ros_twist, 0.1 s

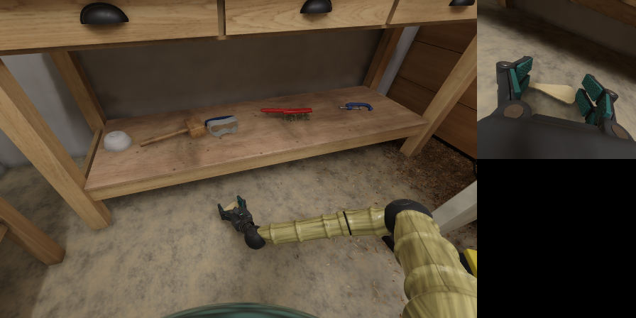R 730 16 38, 86 43 -28, 45 -89 1, 88. Base. Head -2 42. Camera 134 -3 868, 74 -3 -67, -4 -100 0

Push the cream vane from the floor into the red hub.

twist: {linear: {x: -0.120, y: 0.097, z: -0.002}, angular: {x: -0.03, y: 0.05, z: -0.14}}
gripper: {position: 0.085}
cmd_vel: {linear: {x: 0.000, y: 0.000}, angular: {z: 0.00}}
head: {pan: 0.00, tilt: 0.00}
